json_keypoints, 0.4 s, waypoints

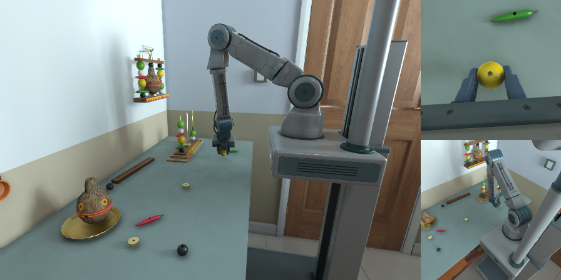R 388 -235 42, 8 -57 -82, -99 -15 0, 37. Base. Camera 229 862 434, 20 -94 -28, -98 -21 1
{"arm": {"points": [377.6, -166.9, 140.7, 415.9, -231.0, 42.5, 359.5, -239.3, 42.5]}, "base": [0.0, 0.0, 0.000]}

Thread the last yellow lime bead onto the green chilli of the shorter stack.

{"arm": {"points": [403.8, -208.0, 241.3, 451.7, -263.6, 143.0, 403.9, -281.4, 143.0]}}
